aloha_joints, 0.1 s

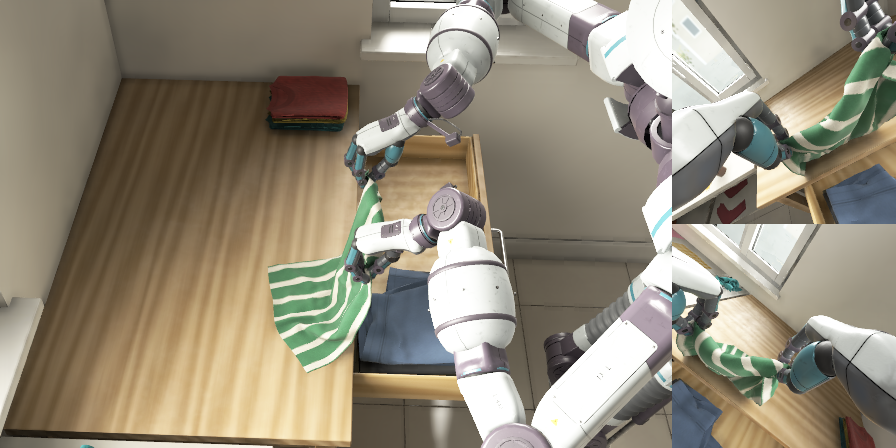R joints 94 65 -80 138 38 -74 69, 596 -179 406, 17 0 -99, 97 15 17, 0, tips 22 53 151, 33 68 154, 5 65 152. L joints 72 37 -66 132 19 -97 71, 599 22 340, 17 0 -99, -98 6 -17, 0, tips 24 -51 152, 30 -69 155, 6 -63 152. Torso joints 496. Base. Camera 682 1061 1618, -1 -67 -74, -100 1 1
[1.258, 0.637, -1.159, 2.297, 0.332, -1.685, 1.234, 0.00, 0.024, -0.051, 0.152, 0.030, -0.069, 0.155, 0.006, -0.063, 0.152, 1.641, 1.126, -1.392, 2.410, 0.659, -1.293, 1.210, 0.00, 0.022, 0.053, 0.151, 0.033, 0.068, 0.154, 0.005, 0.065, 0.152, 0.496, 0.000, 0.000, 0.000]

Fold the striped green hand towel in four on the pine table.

[1.239, 0.632, -1.188, 2.293, 0.299, -1.685, 1.267, 0.00, 0.025, -0.079, 0.139, 0.029, -0.046, 0.145, 0.007, -0.058, 0.149, 1.606, 1.148, -1.409, 2.424, 0.623, -1.264, 1.218, 0.00, 0.025, 0.078, 0.139, 0.029, 0.049, 0.146, 0.006, 0.059, 0.149, 0.495, 0.000, 0.000, 0.000]
